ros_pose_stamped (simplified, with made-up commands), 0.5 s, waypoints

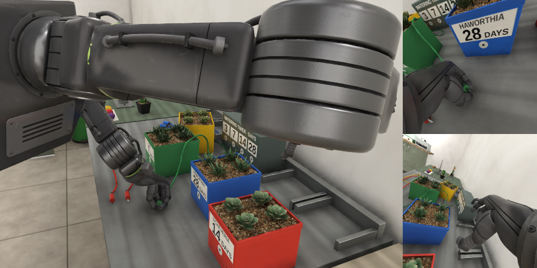R 390 -407 1030, 19 38 -91, 84 41 34, 44, tips 13 0 101, 12 78 102, 5 36 62, -8 33 55, -18 33 50. L 296 -153 821, -19 -29 -94, -98 9 17, 0, tips 10 -37 92, 18 -34 86, 6 -36 58, -8 -34 55, -18 -33 50. Base. Camera -226 -548 1300, 81 44 -38, 48 -88 1
right_pose: {position: {x: 0.3904, y: -0.4072, z: 1.0303}, orientation: {x: -0.498, y: -0.840, z: -0.214, w: 0.017}}
right_gripper: {position: 0.0445}
right_thumb: {thumb_x: 0.0125, thumb_y: 0.0003, thumb_z: 0.1013}
right_index: {index_x: 0.0122, index_y: 0.0784, index_z: 0.1020}
right_middle: {middle_x: 0.0048, middle_y: 0.0363, middle_z: 0.0624}
right_ring: {ring_x: -0.0081, ring_y: 0.0334, ring_z: 0.0550}
right_little: {little_x: -0.0183, little_y: 0.0330, little_z: 0.0501}
left_pose: {position: {x: 0.2961, y: -0.1528, z: 0.8210}, orientation: {x: 0.675, y: -0.717, z: 0.042, w: 0.171}}
left_gripper: {position: 0.0000}
left_thumb: {thumb_x: 0.0096, thumb_y: -0.0369, thumb_z: 0.0918}
left_index: {index_x: 0.0179, index_y: -0.0339, index_z: 0.0862}
left_middle: {middle_x: 0.0056, middle_y: -0.0360, middle_z: 0.0578}
left_ring: {ring_x: -0.0082, ring_y: -0.0339, ring_z: 0.0551}
left_little: {little_x: -0.0179, little_y: -0.0327, little_z: 0.0497}
base: {forward: 0.0000, left: 0.0000, turn_left: 0.000}

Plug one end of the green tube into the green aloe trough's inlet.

right_pose: {position: {x: 0.3902, y: -0.4075, z: 1.0304}, orientation: {x: -0.498, y: -0.840, z: -0.214, w: 0.017}}
right_gripper: {position: 0.0443}
right_thumb: {thumb_x: 0.0124, thumb_y: -0.0002, thumb_z: 0.1016}
right_middle: {middle_x: 0.0047, middle_y: 0.0364, middle_z: 0.0616}
right_ring: {ring_x: -0.0081, ring_y: 0.0334, ring_z: 0.0551}
right_little: {little_x: -0.0182, little_y: 0.0330, little_z: 0.0502}
left_pose: {position: {x: 0.2814, y: -0.1679, z: 0.8255}, orientation: {x: 0.662, y: -0.728, z: 0.037, w: 0.176}}
left_thumb: {thumb_x: 0.0147, thumb_y: -0.0373, thumb_z: 0.0904}
left_index: {index_x: 0.0157, index_y: -0.0425, index_z: 0.0915}
left_middle: {middle_x: 0.0055, middle_y: -0.0362, middle_z: 0.0624}
left_ring: {ring_x: -0.0083, ring_y: -0.0340, ring_z: 0.0545}
left_little: {little_x: -0.0172, little_y: -0.0329, little_z: 0.0492}
base: {forward: 0.0001, left: 0.0001, turn_left: 0.000}
